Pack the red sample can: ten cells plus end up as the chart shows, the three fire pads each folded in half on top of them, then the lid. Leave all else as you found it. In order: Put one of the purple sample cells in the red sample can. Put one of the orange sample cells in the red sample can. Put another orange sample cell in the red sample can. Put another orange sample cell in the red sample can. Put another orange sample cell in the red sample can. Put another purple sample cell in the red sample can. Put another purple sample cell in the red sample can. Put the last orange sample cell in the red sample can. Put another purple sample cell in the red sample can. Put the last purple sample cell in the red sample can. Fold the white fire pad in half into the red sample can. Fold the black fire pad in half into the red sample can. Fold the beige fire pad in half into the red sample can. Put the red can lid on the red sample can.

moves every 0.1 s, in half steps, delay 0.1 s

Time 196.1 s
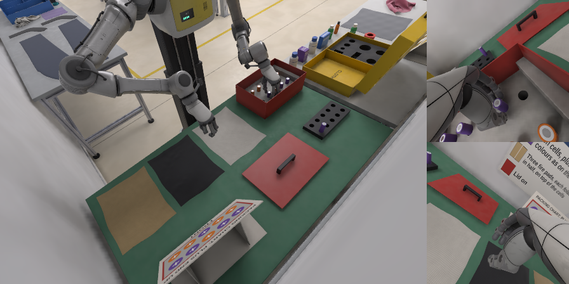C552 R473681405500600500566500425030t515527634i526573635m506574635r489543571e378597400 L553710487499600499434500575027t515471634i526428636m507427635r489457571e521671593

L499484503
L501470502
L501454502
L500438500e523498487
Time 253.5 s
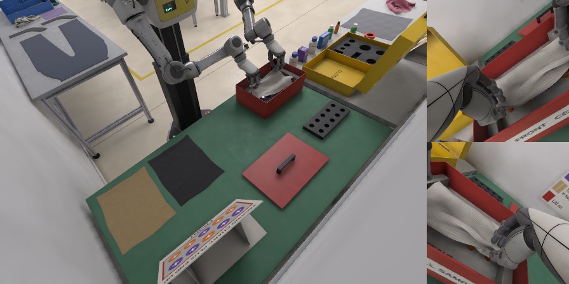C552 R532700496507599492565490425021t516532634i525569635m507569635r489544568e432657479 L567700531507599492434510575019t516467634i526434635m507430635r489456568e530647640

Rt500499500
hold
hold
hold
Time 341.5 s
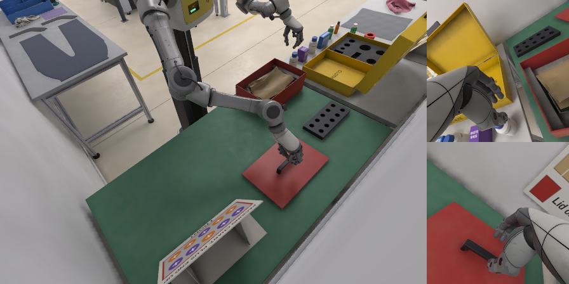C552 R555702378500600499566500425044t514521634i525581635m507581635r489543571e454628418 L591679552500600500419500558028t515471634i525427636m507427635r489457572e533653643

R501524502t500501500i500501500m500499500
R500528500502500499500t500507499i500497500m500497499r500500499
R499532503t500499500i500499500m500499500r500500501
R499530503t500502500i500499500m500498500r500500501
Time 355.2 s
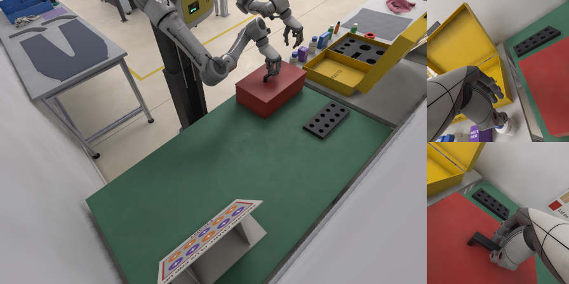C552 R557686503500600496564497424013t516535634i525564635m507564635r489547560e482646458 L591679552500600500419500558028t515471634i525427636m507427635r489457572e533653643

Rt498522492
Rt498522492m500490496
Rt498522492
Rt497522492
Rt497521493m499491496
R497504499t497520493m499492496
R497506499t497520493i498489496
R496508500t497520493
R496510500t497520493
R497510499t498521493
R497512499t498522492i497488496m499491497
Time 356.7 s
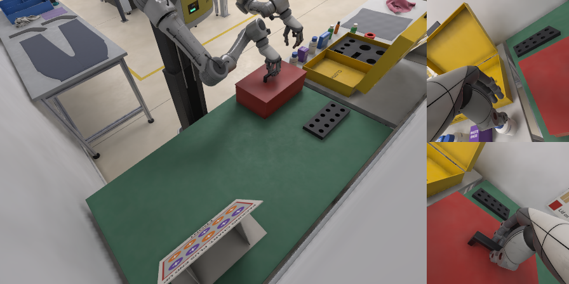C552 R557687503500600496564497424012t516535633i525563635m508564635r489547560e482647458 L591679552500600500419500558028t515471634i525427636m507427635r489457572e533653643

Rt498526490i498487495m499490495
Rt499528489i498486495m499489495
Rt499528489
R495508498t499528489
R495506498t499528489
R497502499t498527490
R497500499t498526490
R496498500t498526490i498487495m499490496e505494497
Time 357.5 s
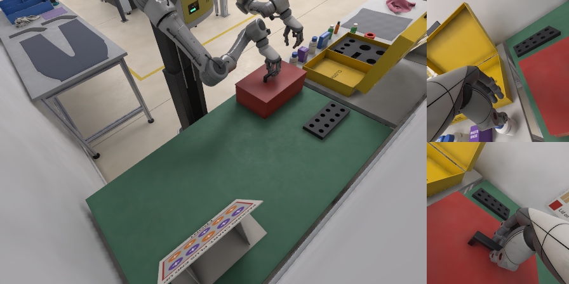C552 R557687503500600496564497424012t516535633i525563635m508564634r489547560e482647458 L591679552500600500419500558028t515471634i525427636m507427635r489457572e533653643

R496496500t498525491
R497494499t498524491i498488495m499490496
R497492499t498523492m499491496
R496490500t497523492
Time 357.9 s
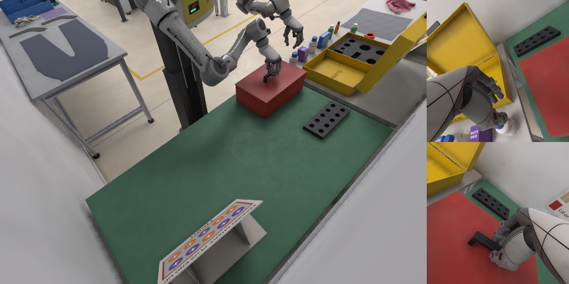C552 R557687503499600496564497424012t516535633i525563635m508564635r489547560e483646457 L591679552500600500419500558028t515471634i525427636m507427635r489457572e533653643

Rt497522492i498489496
R497494499t497522492
Rt497522492
Rt497522492
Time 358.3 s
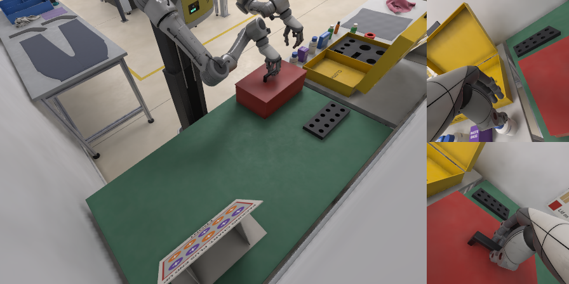C552 R557687503499600496564497424013t516535634i525563635m508564635r489547560e483646457 L591679552500600500419500558028t515471634i525427636m507427635r489457572e533653643

R497496499t497522492
R497500499t497522492
R496502500t497521492
R496502500t497521492
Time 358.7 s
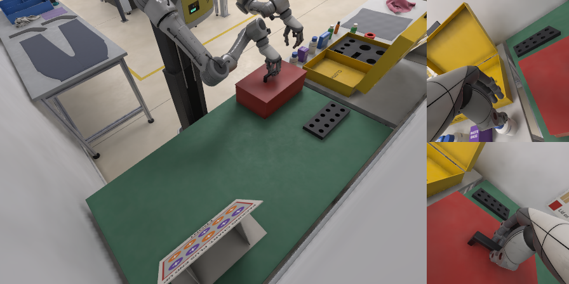C552 R557687503499600496564497424013t516535634i525563635m508564635r489547560e483646457 L591679552500600500419500558028t515471634i525427636m507427635r489457572e533653643

R497504499t497521492
R497506499t497522492
Rt497523492i498488496
Rt497524491
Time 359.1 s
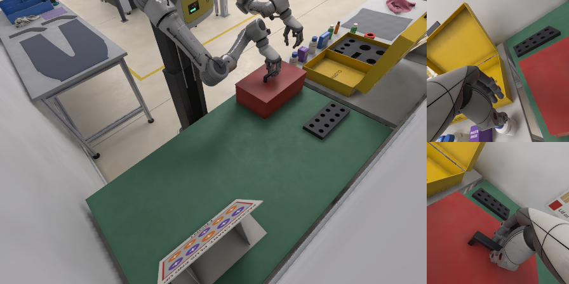C552 R557687503500600496564497424012t516535633i525563635m508564635r489547560e482646458 L591679552500600500419500558028t515471634i525427636m507427635r489457572e533653643

R497506499t497524491m499490496
Rt497524491
Rt497524491m499491496
Rt497524491e487518514
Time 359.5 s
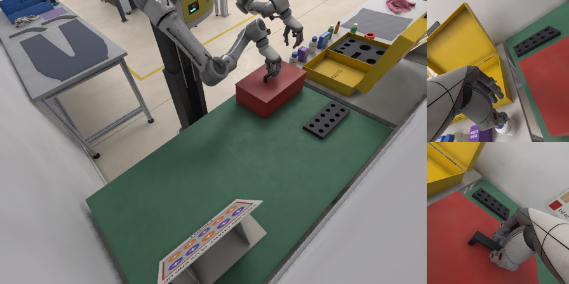C552 R557687503500600496564497424012t516535633i525563635m508564635r489547560e482646458 L591679552500600500419500558028t515471634i525427636m507427635r489457572e533653643

Rt497523491e467546539
Rt497524491e454562561
Rt497524491e452562573
Rt497524491e453556580
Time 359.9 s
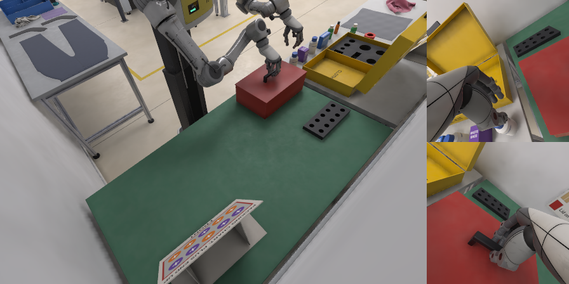C552 R557687503499600496564498424012t516535633i525563635m507564635r489547560e474657468 L591679552500600500419500558028t515471634i525427636m507427635r489457572e533653643

Rt497524491e453550584
R496508500t497521493i499490496m499492497e458542588
R496506500t498510497i500495498m500496498e474524559 L497494499t499503500i500496500m500496500
R497502499t500499500i499500500m501500500e494506517 L497488499t499507500i500493500m500493500
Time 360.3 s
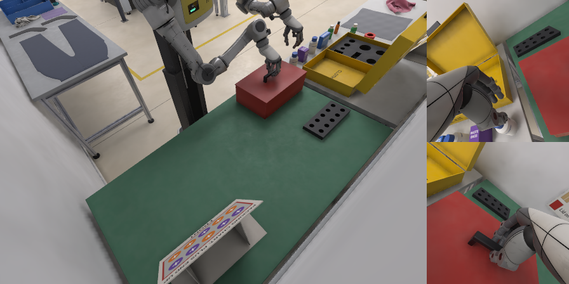C552 R557687503499600496564498423013t516535633i526564635m507564635r489547560e467665484 L591679552500600500419500558029t515472634i525427636m507427635r489457572e533653643

R497502499i499500500m500501500e505496493 L496480500t498510500i500490500m500490500
R497500499i499501500e507494484 L497470502t498511500i500489500m500489500
Rt500500499i500501500m499501500e506494487 L495462503t498511500i500489500m500489500
R496496500t500499500i500502500m500502500 L491456505t498511500i500489500m500489500
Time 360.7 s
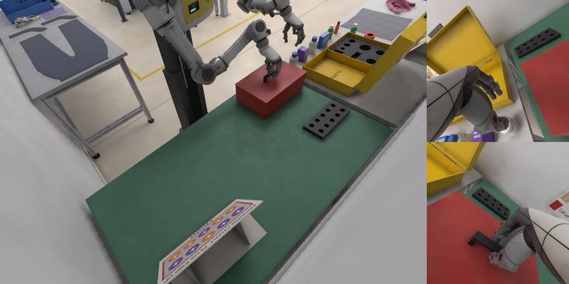C552 R557688502500600496564497423017t516532634i525565635m507565635r489547560e468665482 L590673552500600500419500558054t513484634i525414636m507413635r489457572e535651644

Rt499495500i500506500m500507500r500499502 L491452505t498511500i500489500m500489500
Rt498491500i501511500m500510500r500498505 L493452504t498511500i500489500m500489500
R497494499t498489500i501513500m500512500r500499506 L495454503t498511500i500489500m500489500
R497488499t498489500i501513500m500512500r500499506e510492490 L495456503t498511500i500489500m500489500
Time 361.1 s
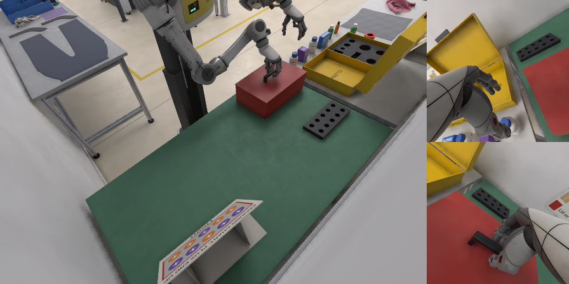C552 R557687503499600496564497423031t515526634i525573635m507574635r489545564e468664482 L589665553500600500419500558079t511496634i525401636m507401636r489457572e539649644

R498478501t498490500i500511500m500511500r500499505e515490487 L495460503t498510499i500491500m500489500
R497470499t498489500i500511500m499511500r500498504e521486484 L495468503t499508499i500492499m500491500
R495460498t498489500i500511500m499511500r500499503e522486485 L495478503
R494450497t498489500i500511500m500511500e520486491 L496488500
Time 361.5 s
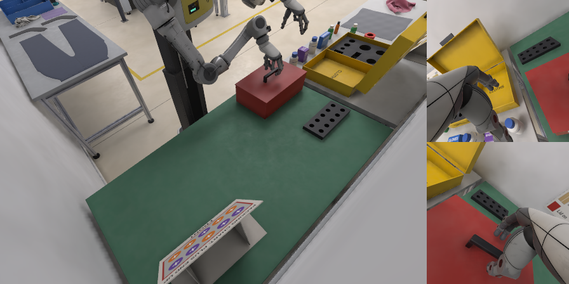C552 R557682503500600496564497424059t512513634i526588635m507588635r489544570e470663479 L589658554500600500419500558103t509509633i526388635m507388636r489457572e543646644

R480448489t498489500i500511500m500511500e508494493 L496494500
R462454478t498489500i500511500m500511500e481512511
R446464466t498489500i500511500m500511500e454532536
R435474459t498490499m500511500e441538545
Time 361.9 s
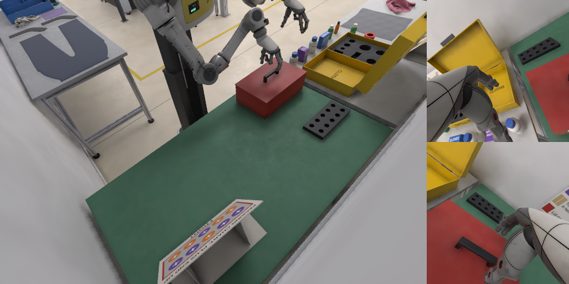C552 R550671498500600496565497424091t510496634i526604636m507604635r489544571e467664481 L589657554500600500419500558103t509510633i525389635m507387636r489457572e543645644

R431480456500500500500i500507500m500509500e439534539
R434482457e445528533
R436482456501500502500i500503499e451522530 L499498498
R436482456i500501500e453518527
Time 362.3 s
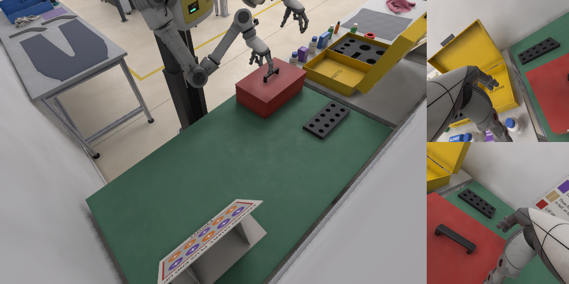C552 R538668490500600497565498424104t509490633i526611635m507613635r489544571e457670486 L589657554500600500419500558103t509510633i525389635m507387636r489457572e543646644

R434482457e455514526
R435482459500500500500e459512525
R440482463e467510523
R446484466e475508521
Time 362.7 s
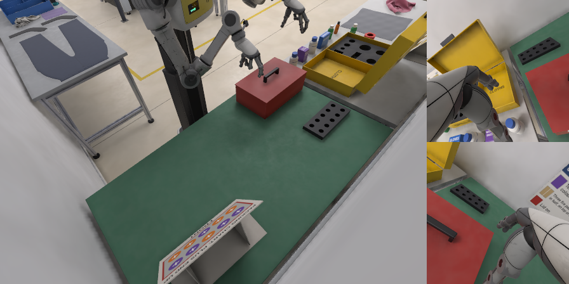C552 R523663480500600499565499424104t509490633i526612635m507613635r489544571e445674493 L589657554500600500419500558103t509510633i525389635m507387636r489457572e543646644

R456488472501500502500e482504517
R467490478e487502514
R475492484e493502511
R480494489e495502507
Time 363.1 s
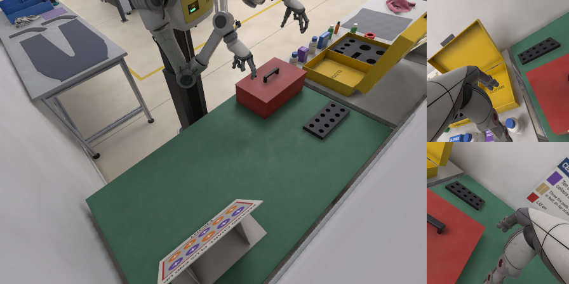C552 R517661476500600500565500424104t509490633i526612635m507613635r489544571e442674496 L589657554500600500419500558103t509510633i525389635m507387636r489457572e543645644

R487496494e498500504
Re501500502
hold
hold
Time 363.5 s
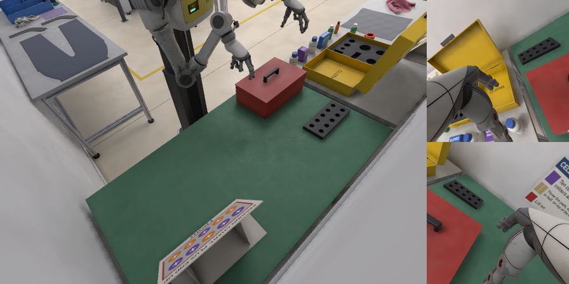C552 R515661475500600499565500424104t509490633i526612635m507613635r489544571e441675497 L589657554500600500419500558103t509510633i525389635m507387636r489457572e543645644

hold
hold
hold
hold
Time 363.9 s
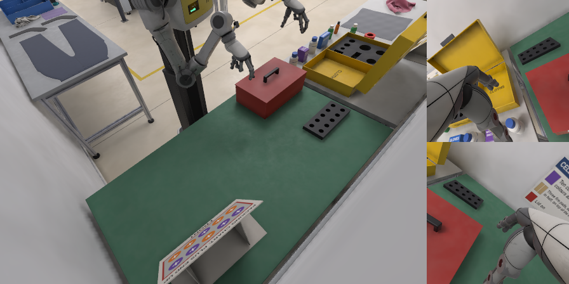C552 R515661475500600499565500424104t509490633i526612635m507613635r489544571e441675497 L589657554500600500419500558103t509510633i525389635m507387636r489457572e543646644

hold
hold
hold
hold
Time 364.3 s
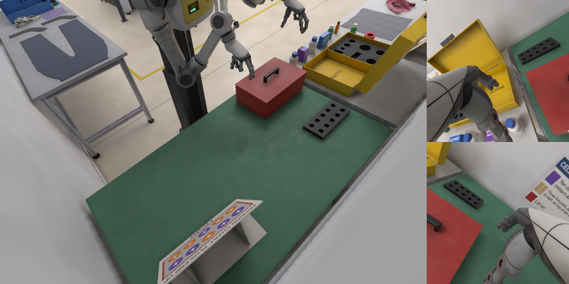C552 R515661475500600499565500424104t509490633i526612635m507613635r489544571e441675497 L589657554500600500419500558103t509510633i525389635m507387636r489457572e543646644

done
